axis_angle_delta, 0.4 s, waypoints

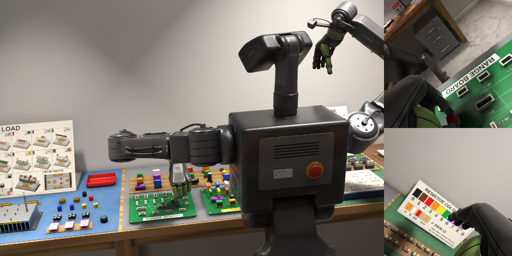R 424 -284 469, 0 0 -100, 100 0 0, 96, tips 15 -12 123, 21 106 124, 4 106 125, -13 107 122, -28 104 102. L 357 282 30, -4 -1 -100, 100 1 -4, 2, tips 16 -35 124, 16 -59 125, 7 -45 63, -10 -43 56, -22 -42 51. Base. Camera -997 371 753, 94 -11 -31, -13 -99 -5

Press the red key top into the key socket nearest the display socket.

right position: 0.0 -0.1 0.0; thumb: 0.0 0.0 0.0
left position: 0.0 0.0 -0.3; rotation: 0.02 0.02 1.00 2.5; gripper: 0.0; thumb: 0.3 -2.3 -0.9; index: 0.3 2.3 -1.0; middle: 0.0 0.1 0.0; ring: 0.0 0.1 0.0; little: 0.1 0.0 0.0
base: 0.0 0.0 0.0
